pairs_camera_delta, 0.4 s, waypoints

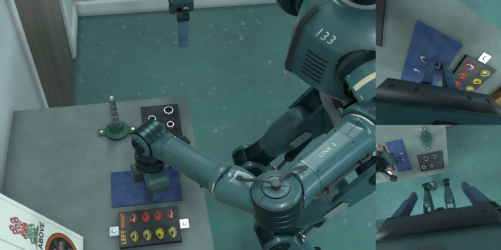R -22 -229 1061, -1 64 77, -20 -75 63, 110. L -82 160 1122, -1 64 77, 35 72 -60, 19. Base. Camera 978, 1 -64 -77

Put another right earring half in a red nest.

R: position x=+0 y=+0 z=+0 | L: position x=+0 y=+1 z=+0 grip=-6 | base forward=+0 left=+0 turn_left=+0.0
